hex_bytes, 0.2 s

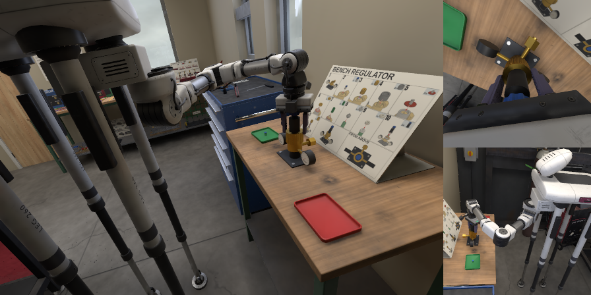R 204 317 668, 0 100 -1, 84 0 -54, 58. Base. Camera 1282, -8 46 89, 99 17 0

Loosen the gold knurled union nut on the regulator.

8008008007FB7F4304917800800800
